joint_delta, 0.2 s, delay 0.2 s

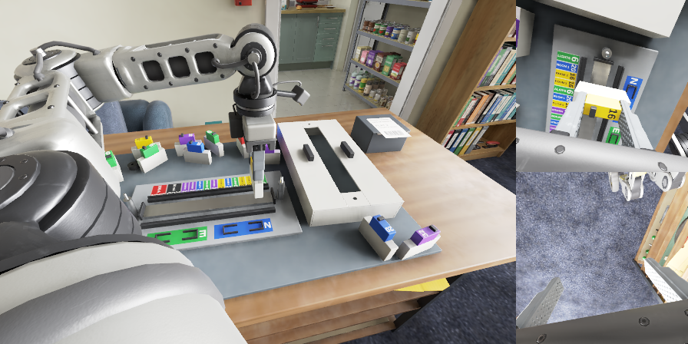R joints 10 121 17 111 -50 101 -153, 298 -358 301, 0 0 -100, 0 100 0, 110. L joints 97 83 -86 125 -83 98 11, 329 335 125, 0 -1 -100, -53 -85 1, 42. Torso joints 378. Base. Head 49 40. Camera 96 64 410, 51 57 -64, 75 -66 0

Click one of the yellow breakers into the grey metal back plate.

L479521489506478477482487 B500500500 E500500
